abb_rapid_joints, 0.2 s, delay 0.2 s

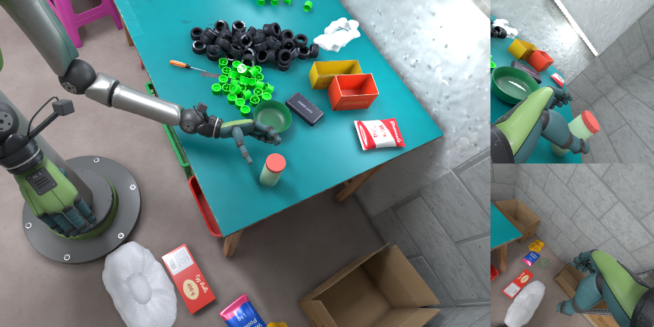R joints 91 30 -97 127 53 -101 117, 444 -76 262, 0 1 -100, 94 -35 0, 80, tips 15 0 125, 21 94 126, 4 94 126, -13 94 122, -27 94 107. L joints 14 -3 16 72 28 5 51, 689 318 110, 94 -34 -7, -35 -94 -5, 90, tips 15 6 124, 21 -99 125, 4 -99 125, -13 -99 122, -27 -97 106. Camera 782 -126 953, -12 41 -91, 86 49 10
T_ROB_R: MoveAbsJ [90.7,30.0,-97.3,127.3,53.2,-101.1,116.5], vmax, fine, tool0;
T_ROB_R: g_MoveTo 79.5;
T_ROB_R: Set_thumb [14.7,-0.5,124.6];
T_ROB_R: Set_index [20.9,94.2,125.6];
T_ROB_R: Set_middle [3.7,93.9,125.5];
T_ROB_R: Set_ring [-12.6,94.4,121.8];
T_ROB_R: Set_little [-27.3,94.2,107.3];
T_ROB_L: MoveAbsJ [13.8,-3.1,15.7,71.9,27.9,5.0,50.8], vmax, fine, tool0;
T_ROB_L: g_MoveTo 90.1;
T_ROB_L: Set_thumb [15.0,6.1,124.3];
T_ROB_L: Set_index [20.9,-99.3,125.2];
T_ROB_L: Set_middle [3.8,-98.8,125.4];
T_ROB_L: Set_ring [-12.8,-99.4,121.8];
T_ROB_L: Set_little [-26.9,-97.0,106.0];

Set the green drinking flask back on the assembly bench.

T_ROB_R: MoveAbsJ [90.7,29.9,-97.3,127.3,53.1,-101.2,116.6], vmax, fine, tool0;
T_ROB_R: Set_thumb [14.8,-0.4,124.7];
T_ROB_R: Set_index [20.9,94.4,125.6];
T_ROB_R: Set_middle [3.8,94.1,125.6];
T_ROB_R: Set_ring [-12.6,94.6,121.8];
T_ROB_R: Set_little [-27.5,95.7,107.1];
T_ROB_L: MoveAbsJ [7.4,-4.5,18.7,86.6,24.9,-3.8,53.8], vmax, fine, tool0;
T_ROB_L: g_MoveTo 90.2;
T_ROB_L: Set_thumb [15.1,6.1,124.3];
T_ROB_L: Set_index [20.8,-99.6,125.2];
T_ROB_L: Set_middle [3.8,-98.3,125.4];
T_ROB_L: Set_ring [-12.7,-98.8,122.0];
T_ROB_L: Set_little [-27.5,-100.0,104.4];
